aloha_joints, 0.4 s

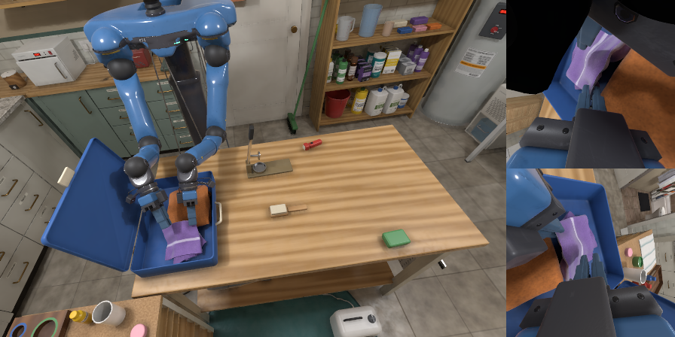R joints -12 36 88 7 -80 -77, 744 -45 111, 66 27 -71, 75 -10 66, 9. L joints -18 32 88 -8 -78 -60, 719 35 60, 67 -8 -74, -73 -26 -63, 7. Torso joints 588. Base. Camera 1179 274 837, -66 2 -75, 13 99 -8
[-0.322, 0.552, 1.532, -0.141, -1.358, -1.042, 0.08, -0.211, 0.637, 1.529, 0.127, -1.388, -1.336, 0.10, 0.588, 0.000, 0.000, 0.000]

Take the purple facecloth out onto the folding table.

[-0.322, 0.552, 1.532, -0.141, -1.359, -1.041, 0.05, -0.211, 0.635, 1.536, 0.126, -1.394, -1.336, 0.21, 0.588, 0.000, 0.000, 0.000]
